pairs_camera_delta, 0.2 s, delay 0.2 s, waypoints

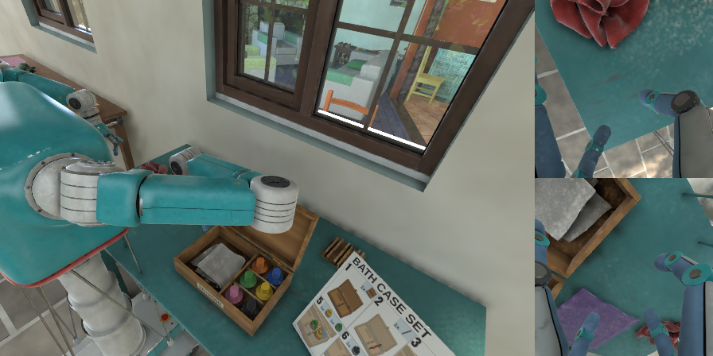R -259 108 827, -24 69 68, -77 -56 30, 116, tips 0 -90 113, 47 0 123, 0 39 123, -48 0 123. L -639 -99 1053, 13 84 52, 98 -5 -17, 45, tips 0 29 123, 96 0 108, 0 -29 124, -96 0 109. Base. Camera 811, 10 -78 -61

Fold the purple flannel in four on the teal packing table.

R: position x=-1 y=-1 z=+3 rotation rx=-0.4 ry=+1.0 rz=+0.3 grip=-37 thumb thumb_x=+0 thumb_y=+30 thumb_z=+10 index index_x=+49 index_y=+0 index_z=-15 middle middle_x=+0 middle_y=-12 middle_z=+0 ring ring_x=-49 ring_y=+0 ring_z=-15 | L: position x=+6 y=+2 z=+1 rotation rx=-0.2 ry=+0.1 rz=-0.2 grip=-14 thumb thumb_x=+0 thumb_y=-8 thumb_z=-2 index index_x=-3 index_y=+0 index_z=+2 middle middle_x=+0 middle_y=+13 middle_z=-4 ring ring_x=+1 ring_y=+0 ring_z=+1 | base forward=+0 left=+0 turn_left=+0.1
